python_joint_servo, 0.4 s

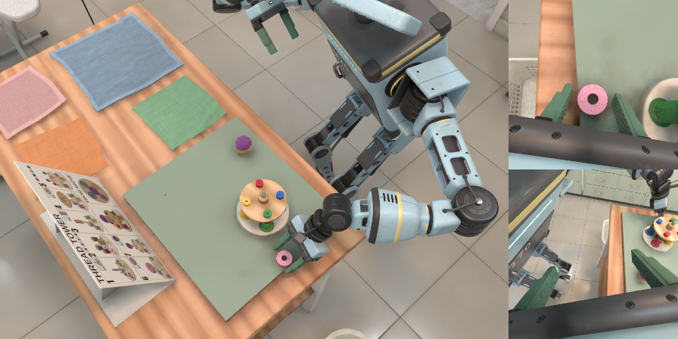R joints 101 32 -32 123 -61 89 -30, 326 -61 275, -21 74 -64, 83 48 28, 110. L joints 120 78 -98 111 -115 54 41, 561 432 40, 63 0 -78, 0 -100 0, 60. Torso joints 416. Base. Camera 816 772 1202, -22 -46 -86, -90 43 0
right.servo_j([1.759, 0.554, -0.567, 2.139, -1.068, 1.550, -0.526])
right.gripper.move(0.110)
left.servo_j([2.091, 1.368, -1.717, 1.939, -2.015, 0.945, 0.724])
left.gripper.move(0.060)
torso.move(0.416)
base.move(0.000, 0.000, 0.000)

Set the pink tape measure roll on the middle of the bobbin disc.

left.gripper.move(0.033)
